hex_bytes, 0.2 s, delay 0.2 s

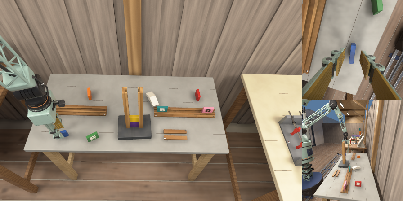R -413 949 469, 0 100 0, 20 0 -98, 44. Base. Camera 1017, 3 82 57, 100 -4 0

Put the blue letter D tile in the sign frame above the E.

8007F981D80C80F801FFC800800800
